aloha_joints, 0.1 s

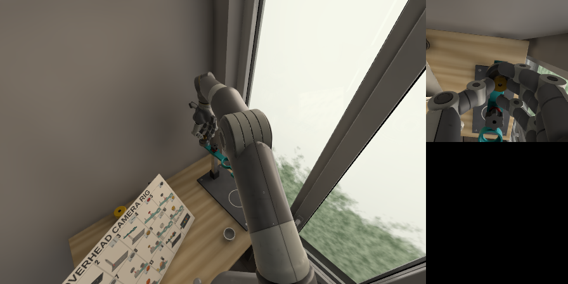R joints -23 44 -6 58 -17 87 33, 725 258 274, 6 9 -99, 75 -66 -1, 18, tips 0 -16 173, 30 10 175, 0 26 179, -30 10 174. Torso joints 733. Base. Camera 24 162 831, 76 5 -65, 7 -100 0
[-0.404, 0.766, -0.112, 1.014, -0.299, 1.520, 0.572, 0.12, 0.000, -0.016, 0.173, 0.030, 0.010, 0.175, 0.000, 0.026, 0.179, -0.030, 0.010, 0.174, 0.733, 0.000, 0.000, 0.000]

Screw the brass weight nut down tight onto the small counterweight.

[-0.476, 0.775, -0.217, 1.013, -0.264, 1.514, 0.983, 0.02, 0.000, -0.004, 0.168, 0.030, 0.011, 0.174, 0.000, 0.006, 0.173, -0.030, 0.010, 0.174, 0.733, 0.000, 0.000, 0.000]
